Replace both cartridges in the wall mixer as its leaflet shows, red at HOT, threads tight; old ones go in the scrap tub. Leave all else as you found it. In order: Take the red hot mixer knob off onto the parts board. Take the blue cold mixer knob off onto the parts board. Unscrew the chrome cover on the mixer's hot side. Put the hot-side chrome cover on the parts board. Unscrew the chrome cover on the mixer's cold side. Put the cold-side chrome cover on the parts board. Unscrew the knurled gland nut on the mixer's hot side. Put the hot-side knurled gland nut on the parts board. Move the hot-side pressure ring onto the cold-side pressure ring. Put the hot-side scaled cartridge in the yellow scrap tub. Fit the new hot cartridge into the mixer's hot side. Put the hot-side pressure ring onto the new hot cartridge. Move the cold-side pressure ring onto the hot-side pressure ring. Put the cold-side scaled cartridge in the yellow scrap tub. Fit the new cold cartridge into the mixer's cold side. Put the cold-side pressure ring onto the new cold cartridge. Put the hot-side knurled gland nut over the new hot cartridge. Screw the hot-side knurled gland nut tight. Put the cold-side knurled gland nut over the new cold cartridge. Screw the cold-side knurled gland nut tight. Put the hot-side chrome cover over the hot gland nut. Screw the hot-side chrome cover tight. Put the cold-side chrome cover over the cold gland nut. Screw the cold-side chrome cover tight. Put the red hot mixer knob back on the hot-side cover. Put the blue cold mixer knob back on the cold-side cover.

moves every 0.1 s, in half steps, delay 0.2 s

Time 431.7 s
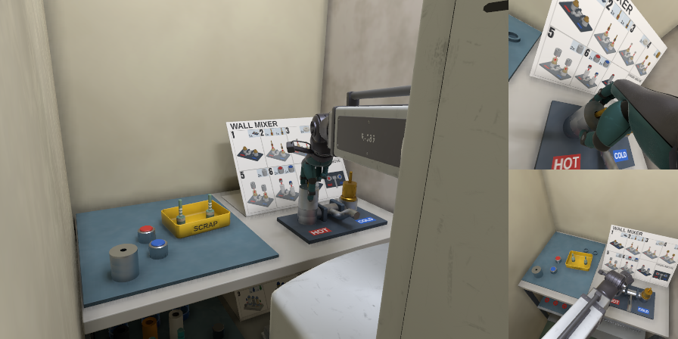C516 R542585482499600499515501599048t515516622i524578623m506579623r492529569l484530560e545532430

R498502503499600497500r500500496l500501499
R499502502498602499500
R499500502498602499500
R499502502498602499500
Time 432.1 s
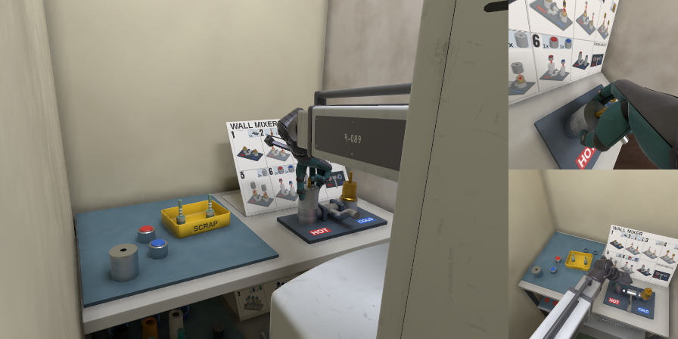C516 R542585482499600501577501564048t515515622i524578623m506579623r492528566l483531557e530532438

R499502502498600499500r500500497
R499502502496600500500
R499502502496594500500
R498500503496582500500t502513498i499492499m500491498l501500500
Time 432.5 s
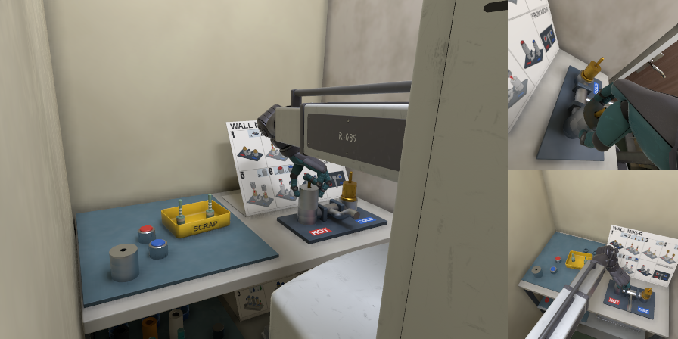C516 R542585482499600502600500505048t515515622i524578623m506579623r492528565l483531557e522532450

R499500502497562501500t501505499i499497500m500496499r500500499l501500500
R499502502497542501500t500499500i500501500m500501500r500500501l500500501
R499500502497522501500l500500501
Rt500499500i500501500m500501500
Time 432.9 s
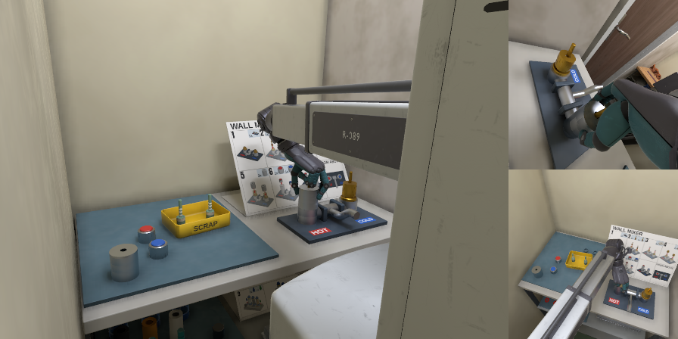C516 R542585482500600501589500454049t516515622i524578623m506579623r492528564l483531556e522532466

R499500502500502500500t500499500
Rt500497500i500502500m500502500r500500499
Rt500494500i500507500m500506500r500500502l500500502
Rt500492500i499510500m500510500r499501505l500499505
